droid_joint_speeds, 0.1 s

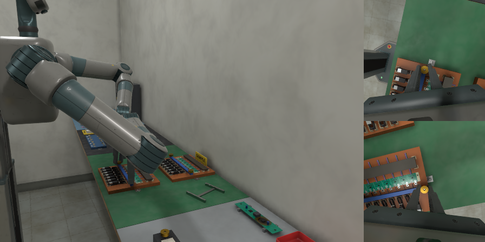R joints 50 28 -83 123 -127 98 110, 399 -75 44, 0 0 -100, -33 -94 0, 24. L joints 85 27 -127 124 -111 71 -142, 389 172 45, -8 19 -98, 91 42 0, 23. Torso joints 814. Base. Camera 153 -1203 565, 38 90 -22, 92 -39 1

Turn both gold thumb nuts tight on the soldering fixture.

[0.00, 0.00, 0.00, 0.00, 0.00, 0.00, 0.00, 1.00, -0.06, 0.16, 0.11, -0.02, 0.08, -0.07, 0.36, 0.70, 0.000, 0.000, 0.000, 0.00]
